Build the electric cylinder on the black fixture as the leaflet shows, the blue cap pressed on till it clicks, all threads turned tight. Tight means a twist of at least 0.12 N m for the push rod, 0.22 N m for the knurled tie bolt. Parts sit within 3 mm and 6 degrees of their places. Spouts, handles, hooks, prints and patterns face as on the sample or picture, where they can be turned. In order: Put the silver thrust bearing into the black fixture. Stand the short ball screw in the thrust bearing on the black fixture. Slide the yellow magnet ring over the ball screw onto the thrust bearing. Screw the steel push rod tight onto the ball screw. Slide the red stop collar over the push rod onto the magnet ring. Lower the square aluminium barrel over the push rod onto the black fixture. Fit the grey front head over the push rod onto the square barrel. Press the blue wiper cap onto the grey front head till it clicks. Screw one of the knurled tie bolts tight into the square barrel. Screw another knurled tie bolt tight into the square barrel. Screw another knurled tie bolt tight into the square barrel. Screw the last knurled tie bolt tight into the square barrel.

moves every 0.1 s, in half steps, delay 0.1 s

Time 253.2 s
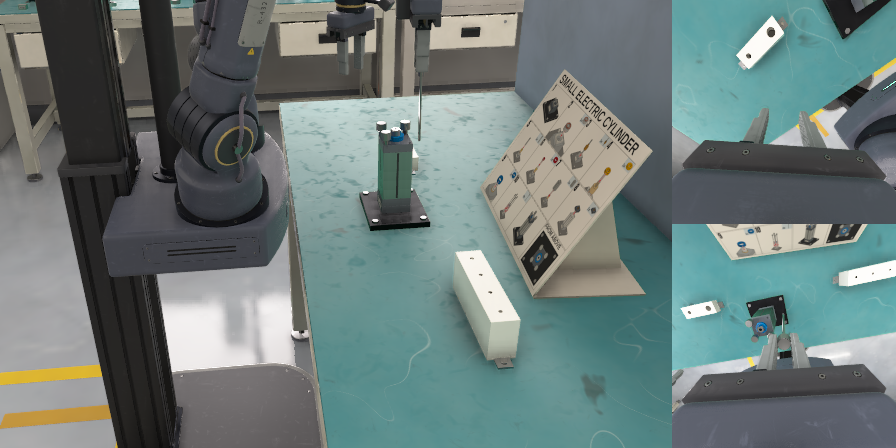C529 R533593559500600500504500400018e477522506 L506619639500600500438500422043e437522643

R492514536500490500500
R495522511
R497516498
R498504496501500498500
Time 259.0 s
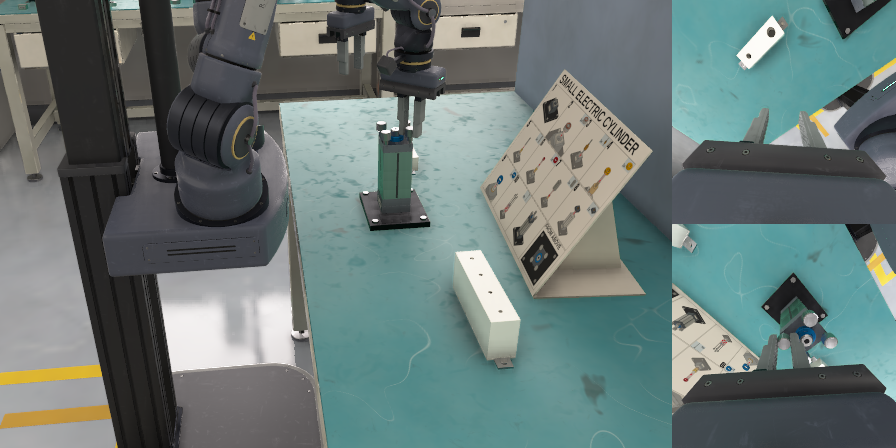C529 R532628568500600502421499562018e476524535 L506619639500600500438500422043e437522643

R497504498502612501500e474510547
R497504498502612501500
R497504498500612500500
R497504498502612501500
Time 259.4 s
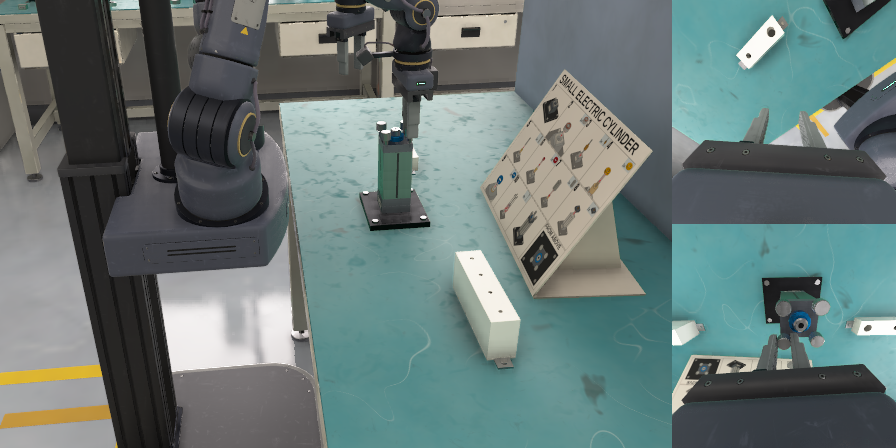C529 R532628568501600501492499600018e470526544 L506619639500600500438500422043e437523643

R497504498502610501500
R497504498500612500500e475524556
R498504499502612501500
R498504499500612500500
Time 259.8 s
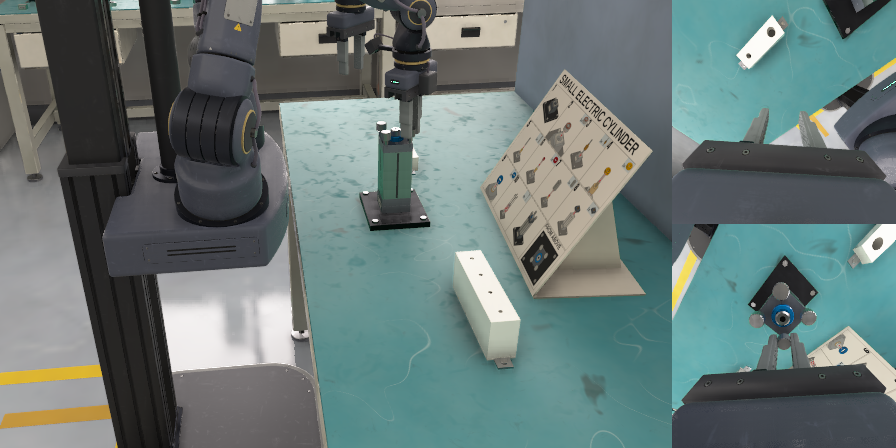C529 R532628568502600500567499574018e465529554 L506619639500600500438500422043e437522643

R498504499500612500500
R498504499500612500500e482536553
R498504499500610500500
R498504499501602498500
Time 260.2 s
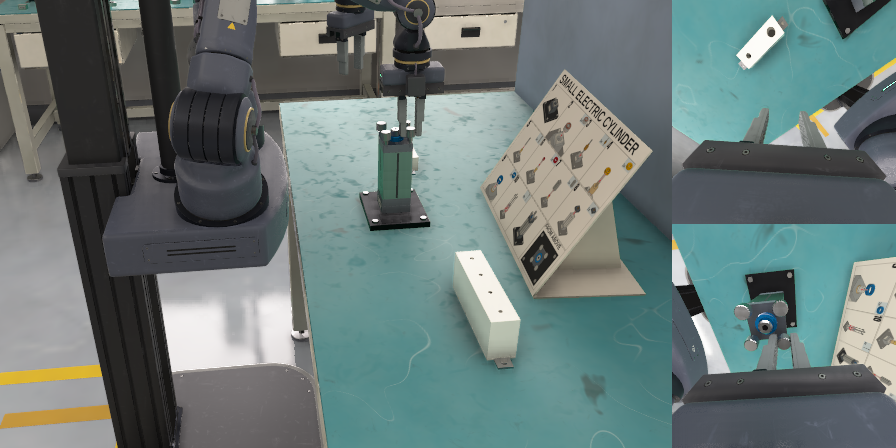C529 R532628568501600499600499500018e461536565 L506619639500600500438500422043e437522643

R498504499501568498500e491528533
hold
hold
hold
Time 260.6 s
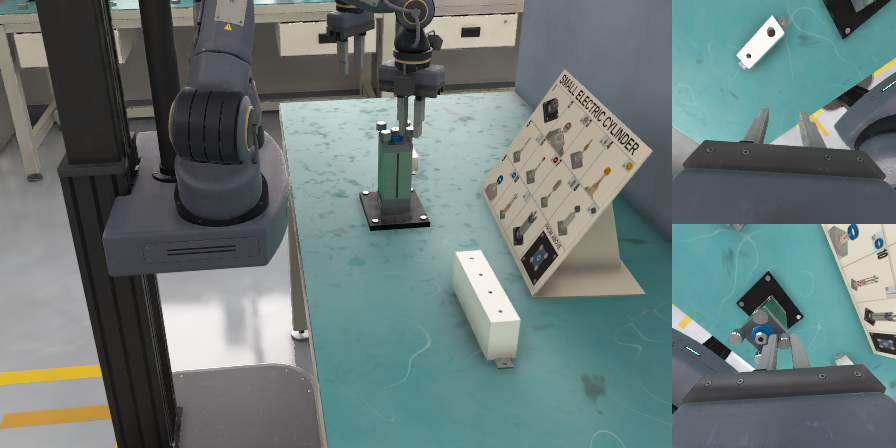C529 R532628568501600498588499453018e459541571 L506619639500600500438500422043e437522643

R500498497500500500500
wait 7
R500498497500500500510
R500498497500500500504
R498498499500498500500
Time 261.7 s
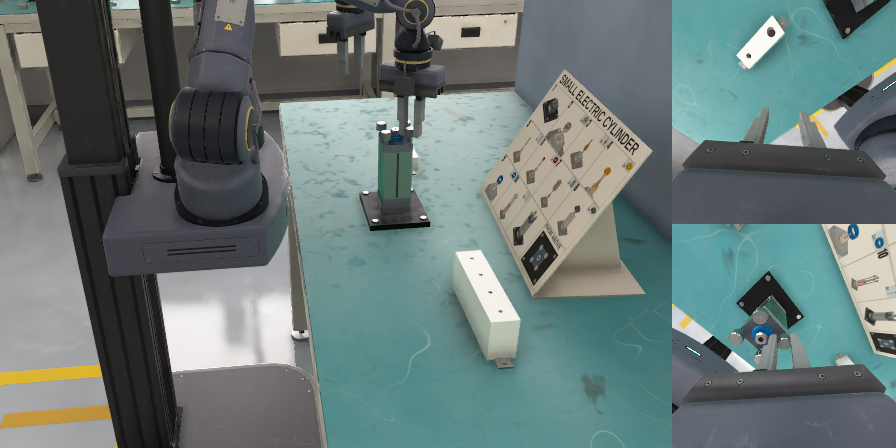C529 R532628568500600498588499453018e459541571 L506619639500600500438500422043e437522643

R498492499503486500500
R497488498504466501505
R497492498502434501500
R497498498500408500500
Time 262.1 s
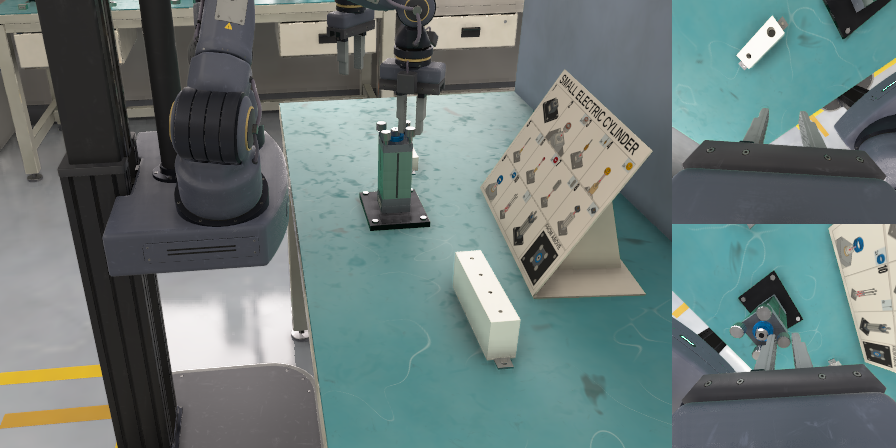C529 R532627568500600500595500469022e459539569 L506619639500600500438500422043e437522643

R498498499500396500500
R498498499500394500500e517474458
R498498499500392500500
R498498499500394500500
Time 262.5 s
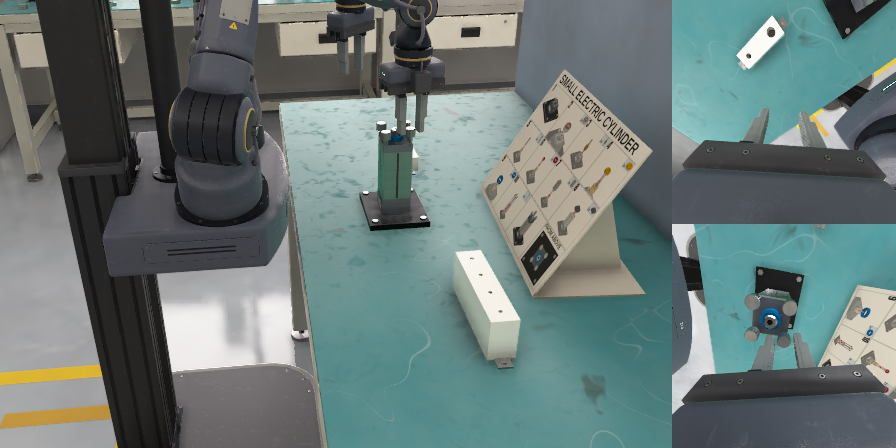C529 R532627568500600500590500544027e462532560 L506619639500600500438500422043e437522643

R500498497500392500500
R498500496500394500500e523482457
R497500498500396500500
R498498499500394500500
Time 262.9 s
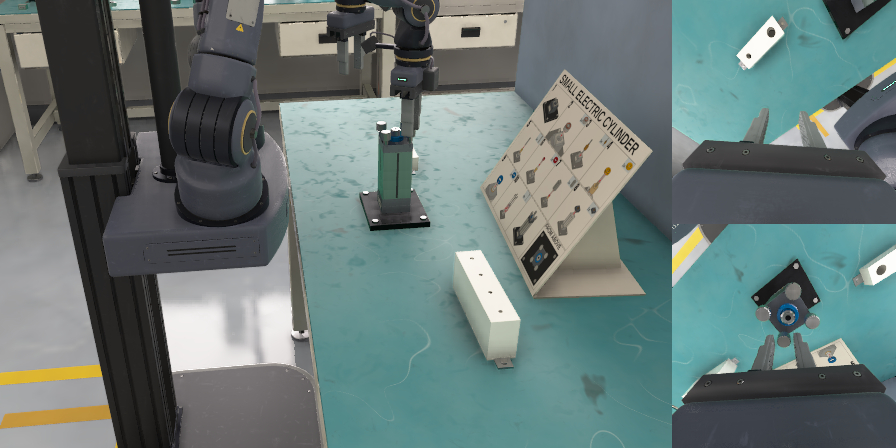C529 R532627568500600500541500591027e467528550 L506619639500600500438500422043e437522643

R498498499500394500500
R500498497500396500500e521492463
R500498497500396500500
R498500499500392500500
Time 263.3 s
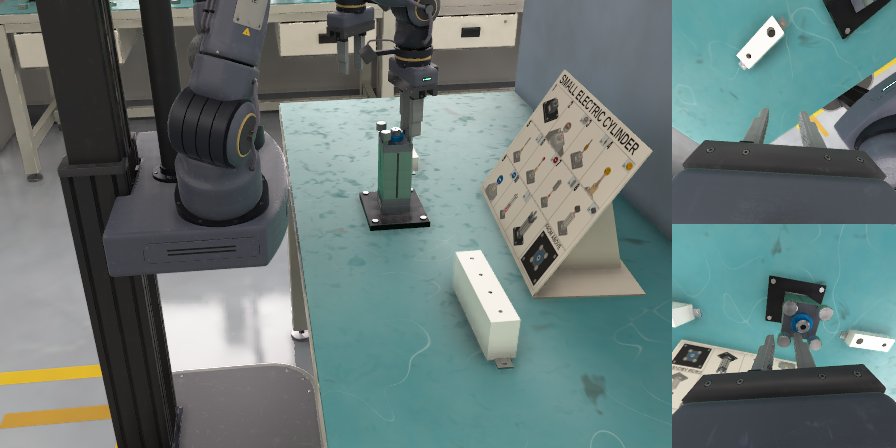C529 R532627568500600500455500590027e472525541 L506619639500600500438500422043e437522643

R497500498500392500500
R497498498500396500500e519498470
R498498499500394500500
R498498499500394500500
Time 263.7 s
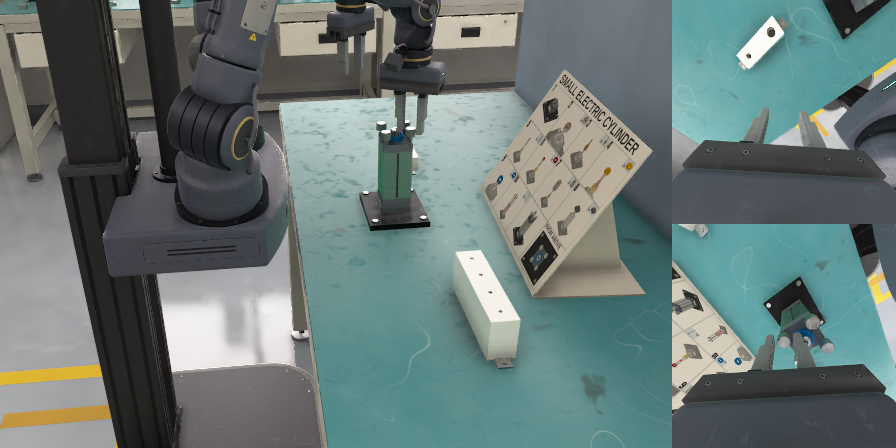C529 R532627568500600500405500531027e477524533 L506619639500600500438500422043e437522643

R498500499500392500500
R498500499500396500500e519502474
R498498499500396500500
R497498498500394500500
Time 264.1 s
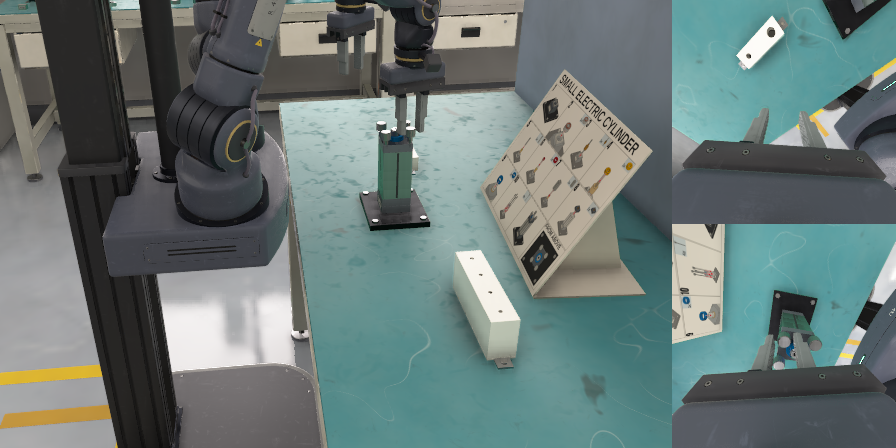C529 R532627568500600500411500453027e481524527 L506619639500600500438500422043e437522643

R498500496502394501500
R500500497502394501500e516506477
R498498499501396498500
R497498500501396498500
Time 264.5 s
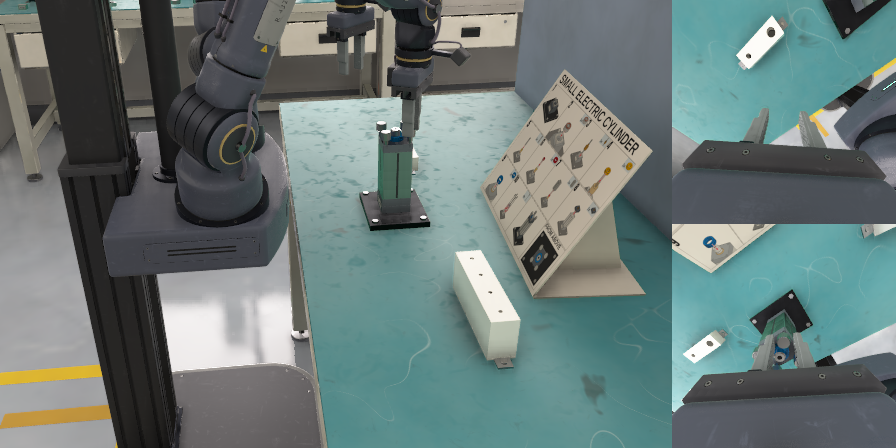C529 R532627568500600500471500404027e486526521 L506619639500600500438500422043e437522643

R498498499500394500500
R500500497500402500473
R498500499500440500500
R497498498500478500500
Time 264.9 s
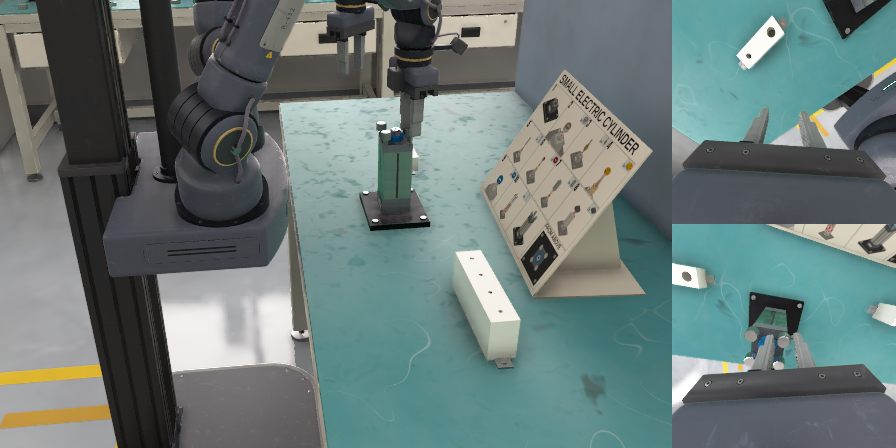C529 R532627568500600500541500409027e489527516 L506619639500600500438500422043e437522643

hold
hold
hold
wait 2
R498498499500546500500
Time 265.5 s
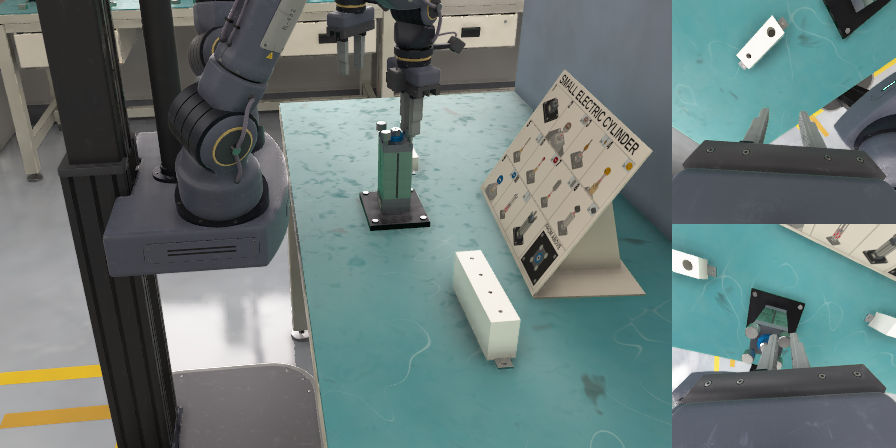C529 R532627568500600500546500411017e490528515 L506619639500600500438500422043e437522643

R498498499500592500500e483490524
R497498498500612500500
R497498498500614500500
R497498498500610500500
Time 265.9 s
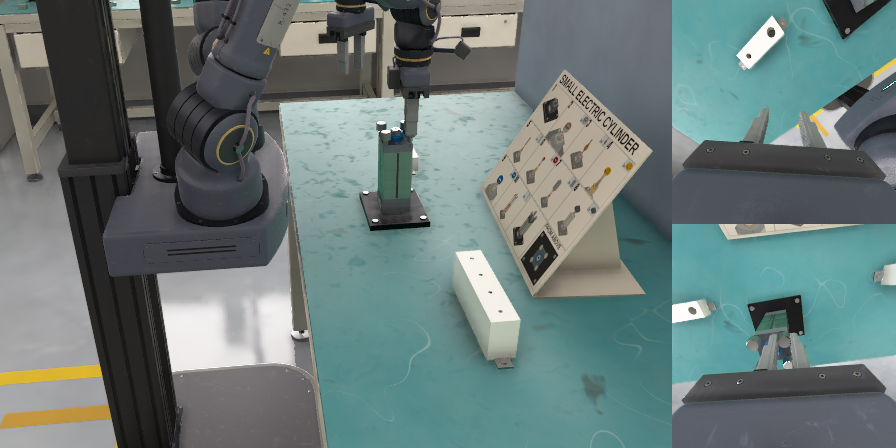C529 R532627568500600500492500400017e487526519 L506619639500600500438500422043e437522643

R497498498500610500500
R497498498500612500500e478494531
R497498498500612500500
R497498498500612500500
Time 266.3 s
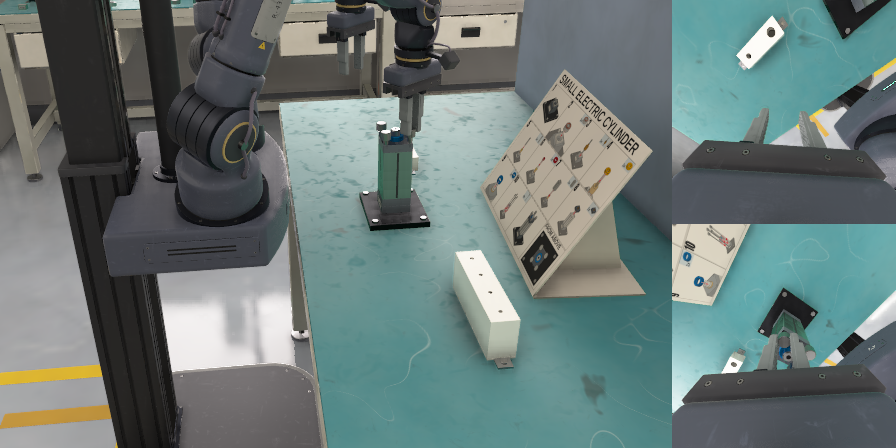C529 R532627568500600500422500438017e483525524 L506619639500600500438500422043e437522643

R497498498500610500500
R497498498500612500500e477500535
R498498499500612500500
R498498499500614500500
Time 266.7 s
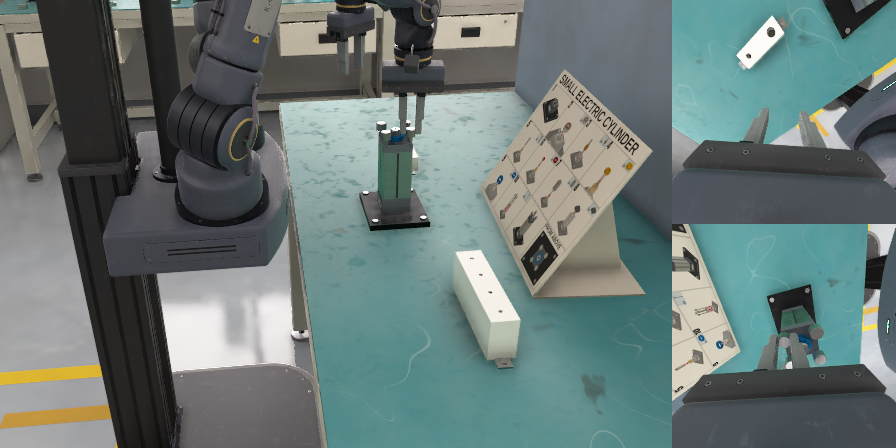C529 R532627568500600500401500515017e478524531 L506619639500600500438500422043e437522643

R498498499500612500500
R498498499500612500500e475506541
R498498499500610500500
R498498499500610500500
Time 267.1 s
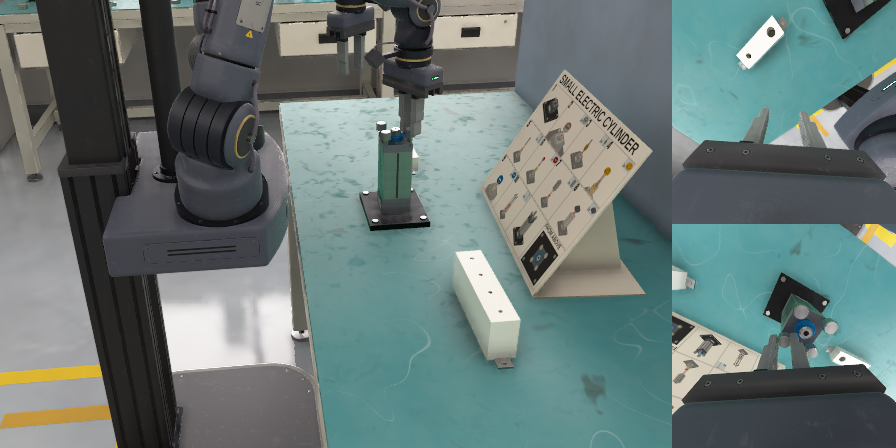C529 R532627568500600500446500584017e473525538 L506619639500600500438500422043e437522643

R498498499500612500500e478510545
R498498499500612500500
R498498499500612500500
R498498499500612500500e477520550
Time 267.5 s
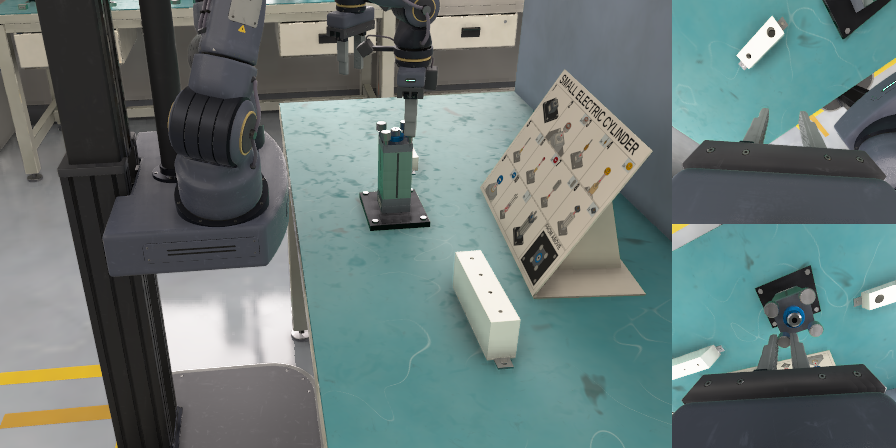C529 R532627568500600500525500597017e468527548 L506619639500600500438500422043e437522643

R498498499500614500500
R498498499500614500500
R498498499500612500500e480530549
R498498499500610500500
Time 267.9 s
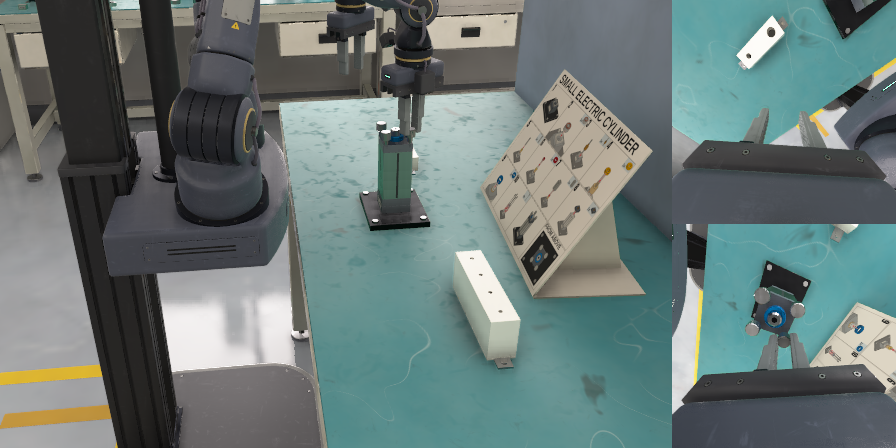C529 R532627568500600500589500546017e463531558 L506619639500600500438500422043e437522643

R498498499500604500510
R500498497500568500500
R500498497500518500500
R500498497500460500500
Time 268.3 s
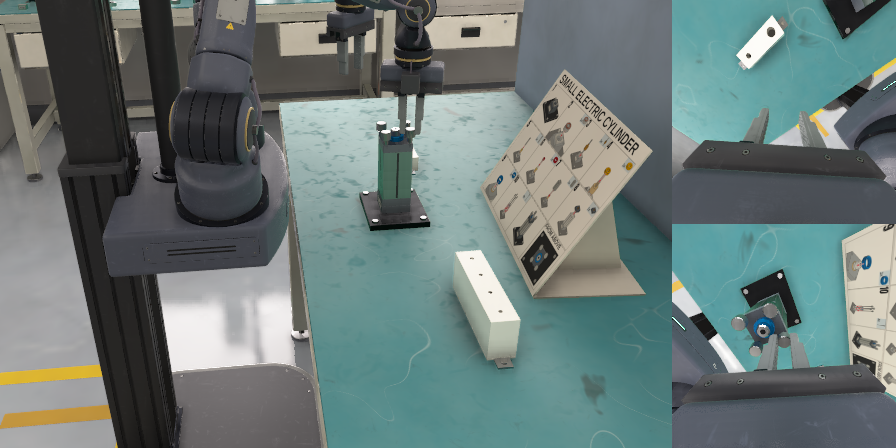C529 R532627568500600500598500479017e460537566 L506619639500600500438500422043e437522643

R497498498500412500500e512476466
R498498496500390500500
R498498496500386500500
R498498499500388500500
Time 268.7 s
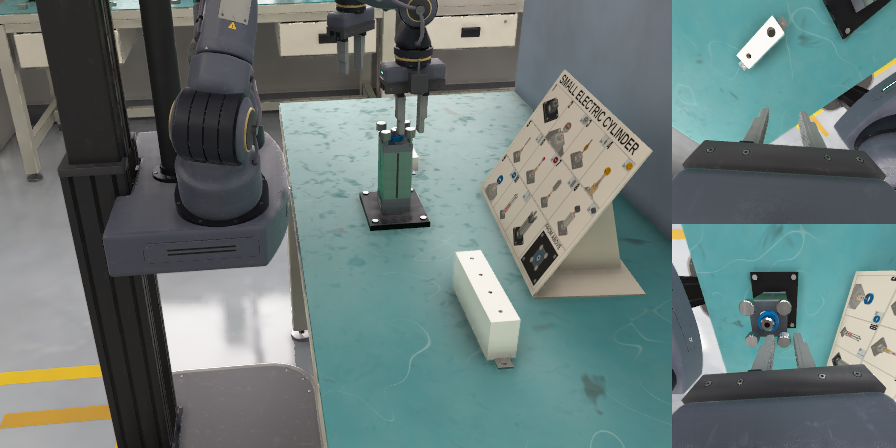C529 R532627568500600500595500530027e462533560 L506619639500600500438500422043e437522643

R498498499500390500500e521478456
R498498499500390500500
R497500498500390500500
R498500496500388500500e522486455
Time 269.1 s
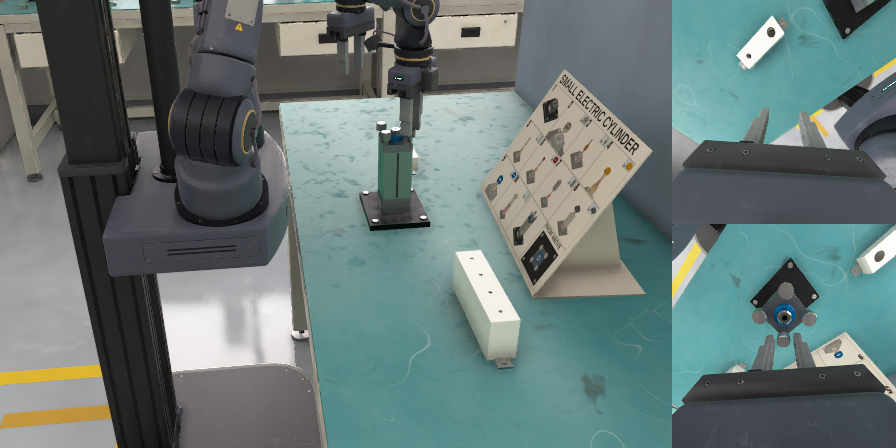C529 R532627568500600500552500586027e467528550 L506619639500600500438500422043e437522643

R500498497502388501500
R498498499502390501500
R498498499501388498500e522492462
R497498498501388498500
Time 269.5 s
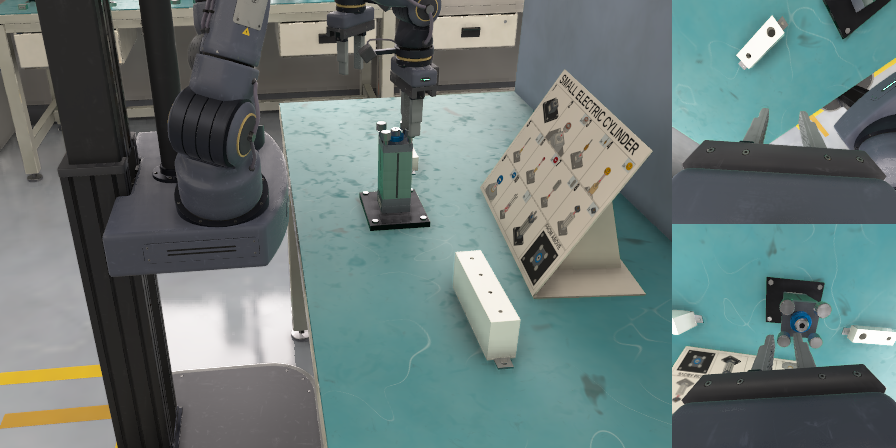C529 R532627568500600500471500596027e473525540 L506619639500600500438500422043e437522643

R497498498500390500500
R500500497500388500500
R498500499500390500500
R498498499500390500500e517502473
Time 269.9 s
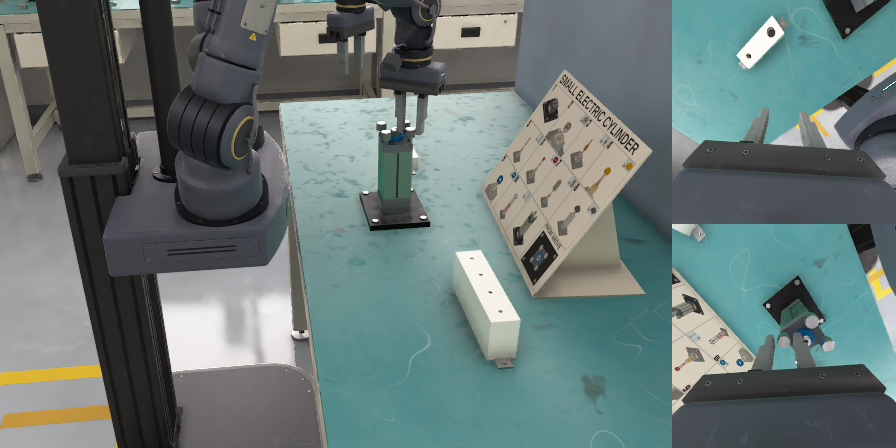C529 R532627568500600500406500534027e478524532 L506619639500600500438500422043e437522643

R498498499500388500500
R498498499501386498500
R498498499501388498500
R497500498500390500500
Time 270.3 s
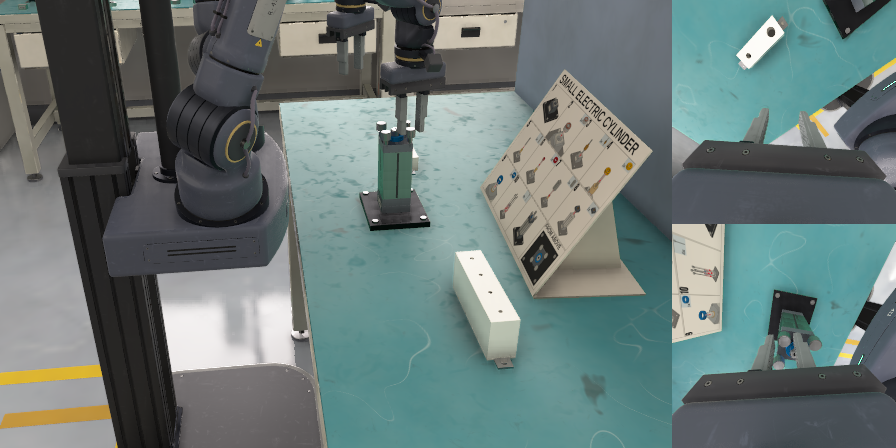C529 R532627568500600500412500453027e482525525 L506619639500600500438500422043e437522643

R498500499500388500500e518504478
R498498499500388500500
R498498499500388500500
R498498496500386500500
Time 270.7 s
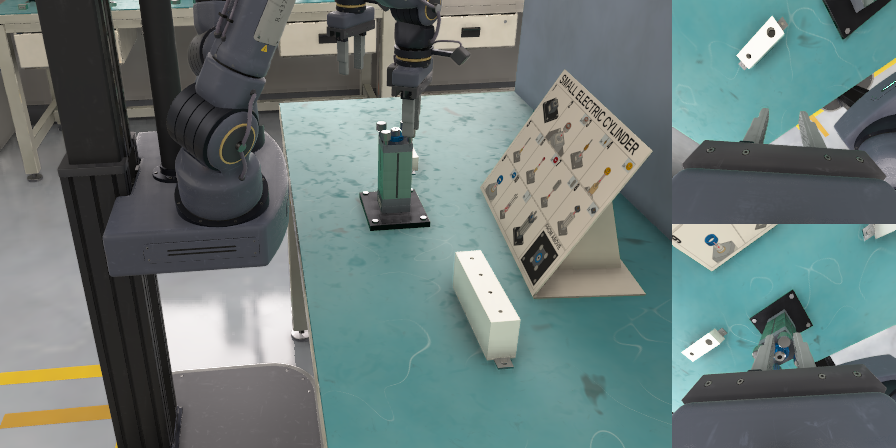C529 R532627568500600500474500403027e486526520 L506619639500600500438500422043e437522643

R500498497501394498473
R498500499501434498500
R498500499500474500500
hold
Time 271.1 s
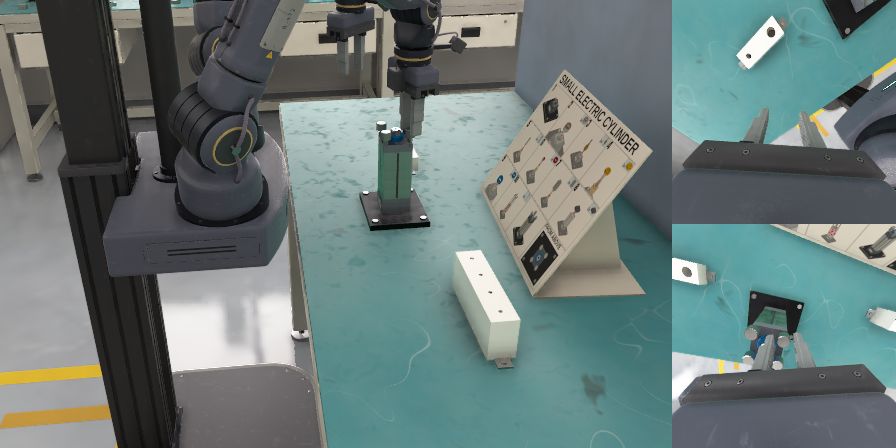C529 R532627568500600500543500410027e490527515 L506619639500600500438500422043e437522643

hold
hold
hold
hold
R498498499500546500500e490494515
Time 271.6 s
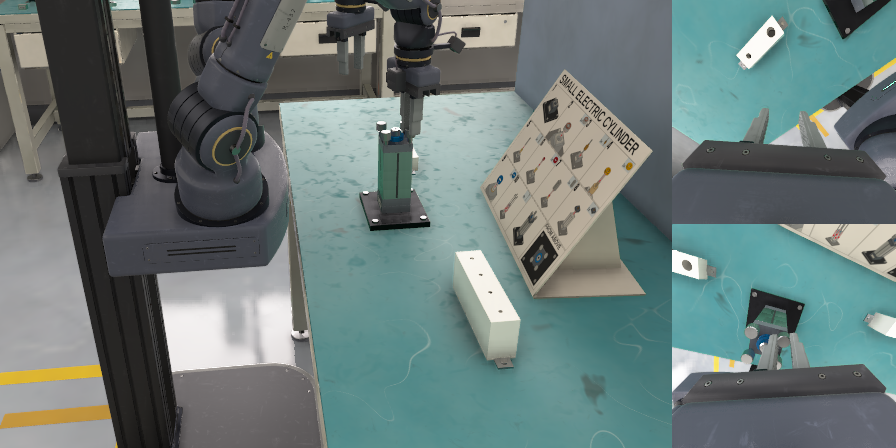C529 R532627568500600500546500411017e490527515 L506619639500600500438500422043e437522643

R497498498500594500500
R498498499500612500500
R498498499500610500500
R498498499500610500500e479494527
